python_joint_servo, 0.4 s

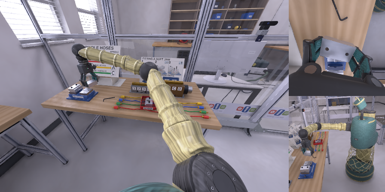R joints 104 31 90 67 99 102 14, 913 -206 143, -1 0 -100, -40 92 1, 83. Torso joints 413. Base. Head -42 34. Camera 117 -60 481, 62 -55 -56, -67 -74 0
arm.servo_j([1.822, 0.545, 1.566, 1.177, 1.732, 1.777, 0.239])
arm.gripper.move(0.083)
torso.move(0.413)
base.move(0.000, 0.000, 0.000)
head.move(-0.733, 0.593)

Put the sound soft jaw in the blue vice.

arm.servo_j([1.791, 0.395, 1.555, 0.954, 1.695, 1.743, -0.067])
arm.gripper.move(0.073)
